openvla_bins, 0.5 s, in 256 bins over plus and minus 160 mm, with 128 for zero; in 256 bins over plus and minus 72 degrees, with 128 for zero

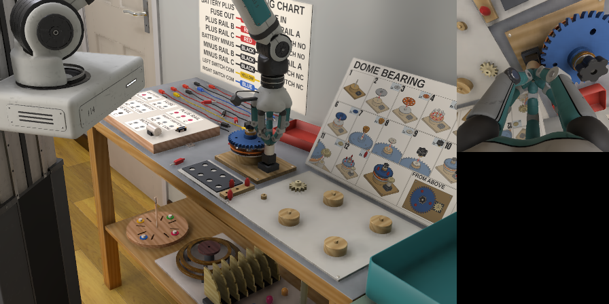R 111 -37 1480, -1 90 44, 60 -35 72, 1, tips 0 -8 146, 8 -3 145, 5 7 146, -5 7 145, -7 -3 146. Base. Camera 682, 0 -91 -42

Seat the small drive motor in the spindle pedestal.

128 137 132 128 128 128 0 128 128 128 128 128 128 128 128 128 128 128 128 128 128 128 128 128 128
